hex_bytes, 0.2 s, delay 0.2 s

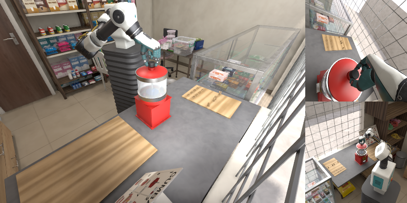R -10 249 609, 1 100 -3, 100 -1 -5, 15, tips 16 25 124, 16 65 126, 7 45 70, -10 42 62, -22 41 56. Base. Camera 584, -2 61 79, 100 3 0

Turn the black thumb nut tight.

8057FD7FD800800800C687A3800801849802803800800800800800800800800800800800800
